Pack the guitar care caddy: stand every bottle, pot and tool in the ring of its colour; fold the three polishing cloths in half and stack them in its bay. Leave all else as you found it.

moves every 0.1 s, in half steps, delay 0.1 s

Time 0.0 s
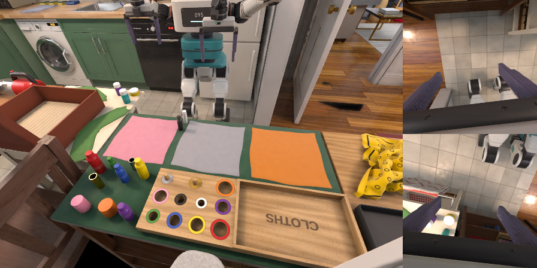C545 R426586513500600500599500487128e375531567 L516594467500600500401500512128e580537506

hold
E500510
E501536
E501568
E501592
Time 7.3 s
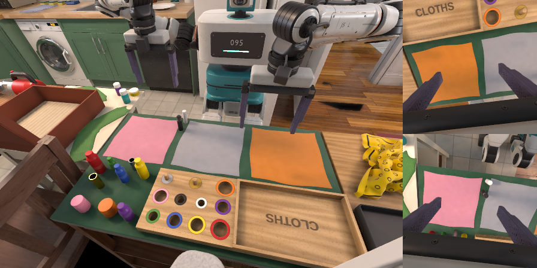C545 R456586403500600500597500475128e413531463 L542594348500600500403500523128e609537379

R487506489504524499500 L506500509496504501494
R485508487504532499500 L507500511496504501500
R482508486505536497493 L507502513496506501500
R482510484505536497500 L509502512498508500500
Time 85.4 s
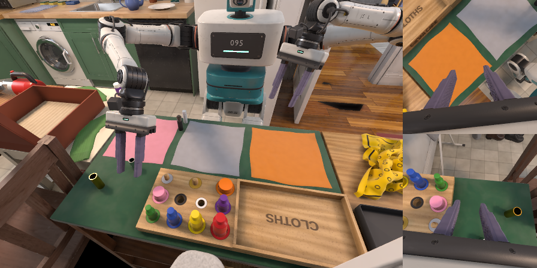C545 R438614327484582445404500529045e419549431 L564597383475594477433500574062e654549402

R411500523500508502497
R409500523500508500500
R410504521500506500500e478508536
R423520514500506500500
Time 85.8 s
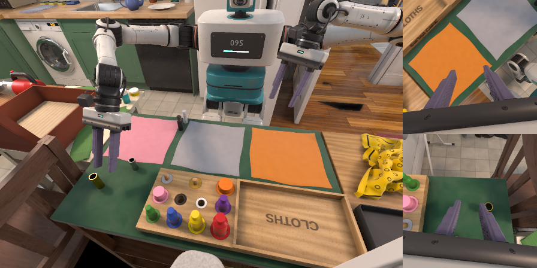C545 R419614333481582446406500534042e413552440 L564597383475594477433500574062e654549402

R439536504
R462550494
R483552488500502502500
R495544487
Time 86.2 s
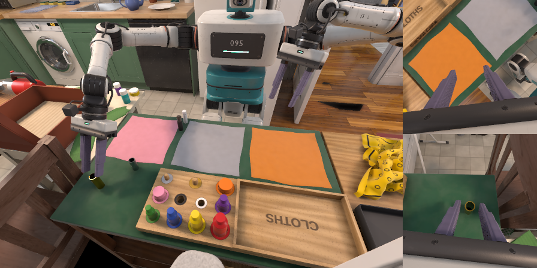C545 R407623333480582447407500536042e410555443 L564597383475594477433500574062e654549402

R498534490
R497522495
R499514494
hold
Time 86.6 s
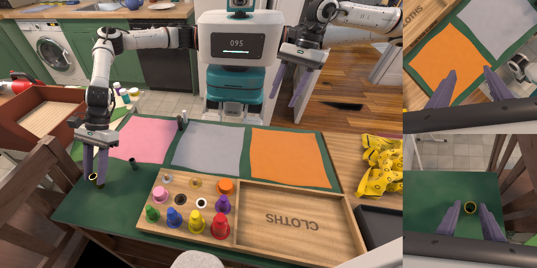C545 R406629331479582447407500537042e411558440 L564597383475594477433500574062e654549402

hold
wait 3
R500500500500500500491
hold
hold
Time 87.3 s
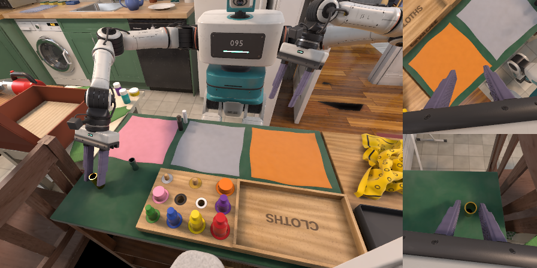C545 R406630331479582447407500537042e412559439 L564597383475594477433500574062e654549402

R500500500500500500491
hold
R500500500500500500491
hold
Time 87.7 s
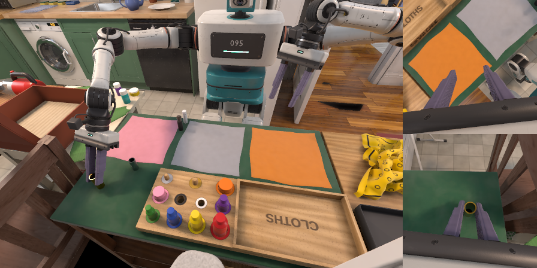C545 R406630331479582447407499537025e412559439 L564597383475594477433500574062e654549402

hold
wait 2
R500490500
R500478500
R500456500
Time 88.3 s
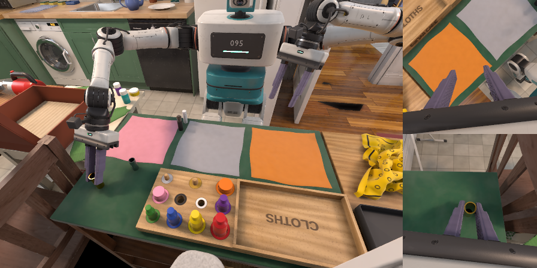C545 R406628331479582447407500537024e411559440 L564597383475594477433500574062e654549402

R502438501
R508422500e504466507
R520420499500498498500e507464503
R551442497500496498500
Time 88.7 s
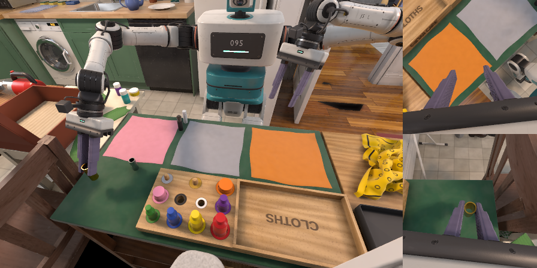C545 R408614331479582447407500537024e412554441 L564597383475594477433500574062e654549402

R577472495500494500500
R589490494500494502500
R593496495500494500500
R594500497500492498500
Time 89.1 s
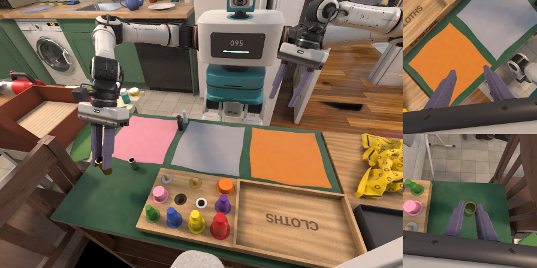C545 R424608330481582446405500533024e414549438 L564597383475594477433500574062e654549402

R594500497501492498500e524484472
R593500495502492500500e530482469
R593500495500494500500e532484468
R591500495500494500500
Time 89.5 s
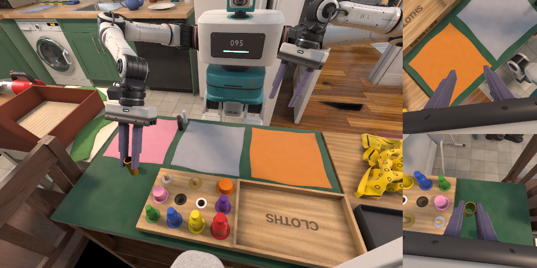C545 R445608329485582445404500527024e420546432 L564598383475594477433500574062e654549402

R591498495500492500500
R593498495500492498500
R593500495500494498500
R594500497500494500500
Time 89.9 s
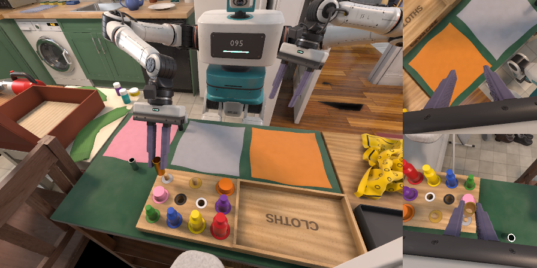C545 R465608327488582445403501523024e427544425 L564597383475594477433500574062e654549402

R591500495500492500500e548488466
R579506496500494500500
R563514498500496498500
R539526499500496498500
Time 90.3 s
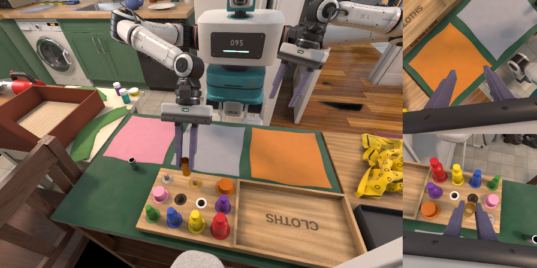C545 R484609326490582444402500518024e437542417 L564597383475594477433500574062e654549402

R516530498
R504526499
R500516502
R500506500
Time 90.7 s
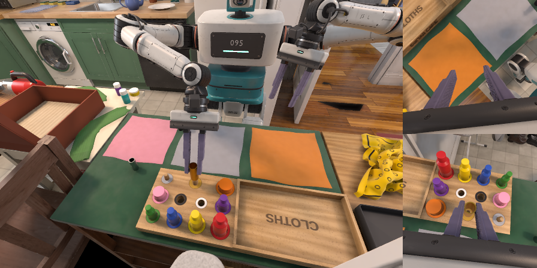C545 R488615326491582444401501517024e440544414 L564597383475594477433500574062e654549402

R500502500
hold
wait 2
R498500500
R498502499
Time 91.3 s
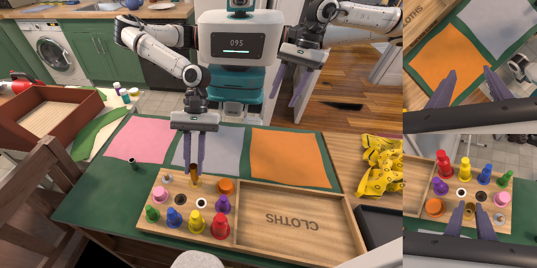C545 R488615326491582444401501517024e440545414 L564597383475594477433500574062e654549402

R500504498
R500506500500500502500
R500508500
R500508500
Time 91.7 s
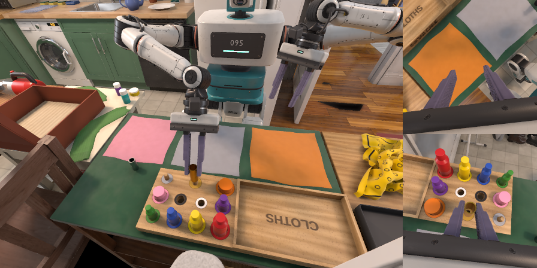C545 R487616326490582444401500517024e440545414 L564597383475594477433500574062e654549402

R500510500
R500510500
R500510500
R500510500
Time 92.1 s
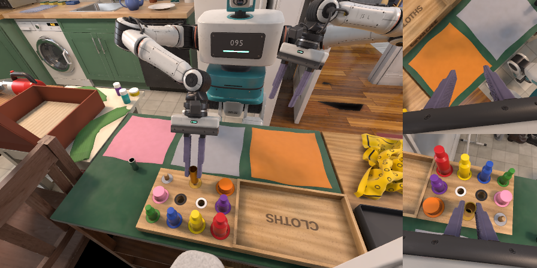C545 R487619326491582444401500517024e440546413 L564597383475594477433500574062e654549402

R500510500
R500510500
R500510500
R500510502
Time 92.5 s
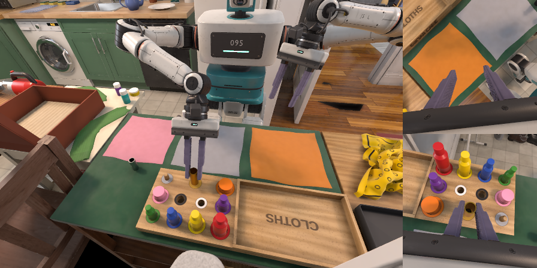C545 R487621326490582444401500517024e440547413 L564597383475594477433500574062e654549402

R500510502
R500508500
hold
R500504500
R500504500500500502500
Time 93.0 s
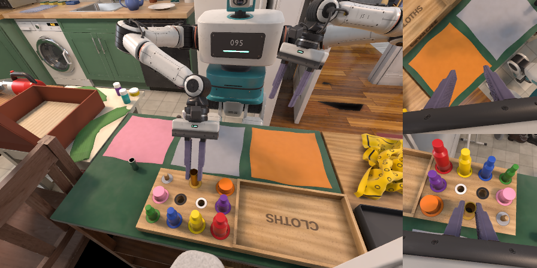C545 R487622326490582444401500517024e440548413 L564597383475594477433500574062e654549402

hold
R500500500500500500500
hold
hold
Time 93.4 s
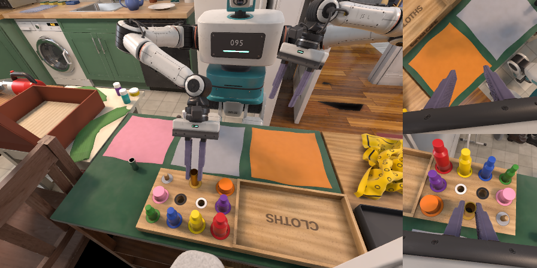C545 R488622326490582444401500517024e440548413 L564597383475594477433500574062e654549402

hold
R500500500500500500515
hold
hold
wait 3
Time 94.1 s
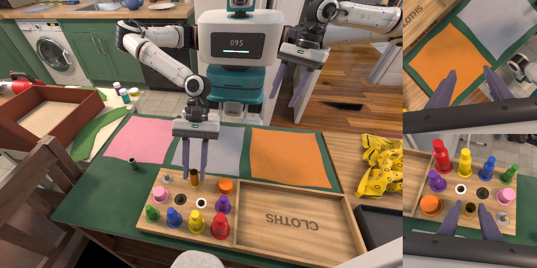C545 R488622326490582444401500517039e440548413 L564597383475594477433500574062e654549402

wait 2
R499490504
R500478510
R502460518
R498450527
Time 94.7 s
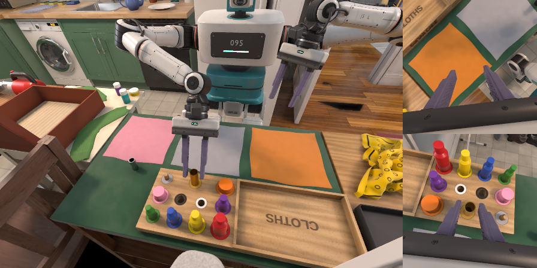C545 R488620327490582444401500517039e440547414 L564597383475594477433500574062e654549402

R473450535500502500500
R445462539500504500500
R427480537502504500500
R420494535502504500500e446496551
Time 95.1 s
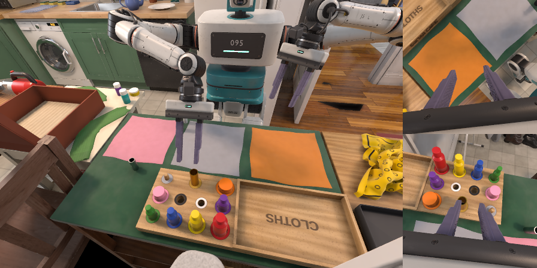C545 R482610334489582443402500518039e433542421 L564597383475594477433500574062e654549402

R415500534500506500500
R415502532500506500500
R413502532502506501500
R415500532
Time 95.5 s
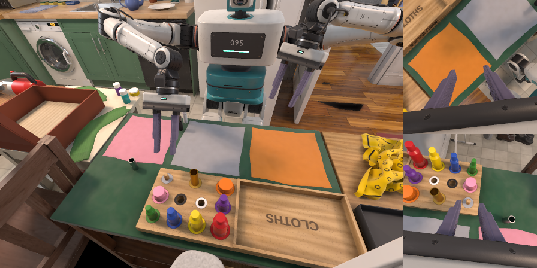C545 R464609342488582444402500522039e420543433 L564597383475594477433500574062e655549402

R415500532500504500500e457514563
R415502532500506500500e461514564
R418512527500506500500e468520557
R425526521
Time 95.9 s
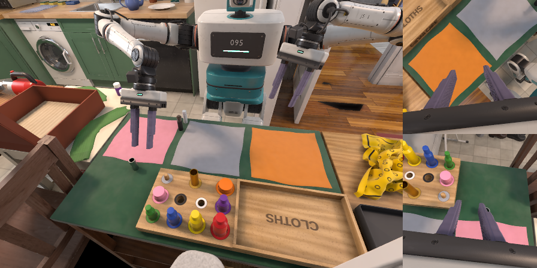C545 R445609349486582444403500525039e411547447 L564597383475594477433500574062e655549402

R450550505
R475566489500502502500
R490566482
R496556484
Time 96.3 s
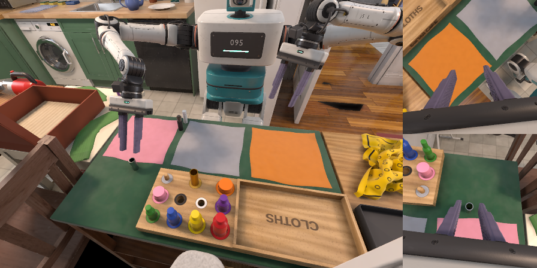C545 R433619351484582445404500527039e407553452 L564597383475594477433500574062e654549402

R497544488
R498534492
R499522494e504502491
R499514496
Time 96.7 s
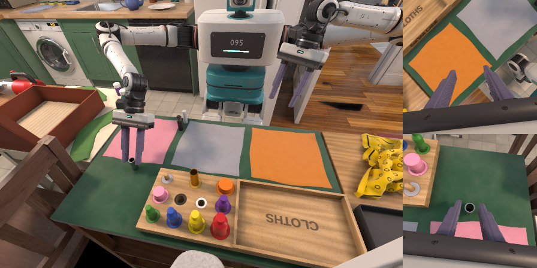C545 R433630348484582445404499527039e408556449 L564597383475594477433500574062e654549402

hold
R500502500
hold
hold
R500500500500500500491
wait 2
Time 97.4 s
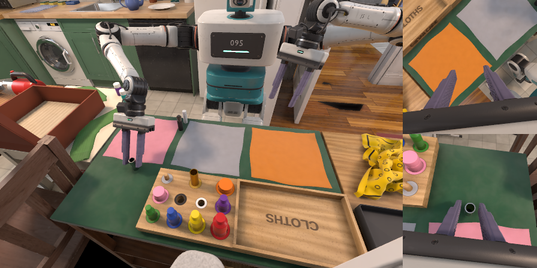C545 R432631348484582445404499527039e408556448 L564597383475594477433500574062e654549402

hold
R500500500500500500491
hold
R500500500500500500491
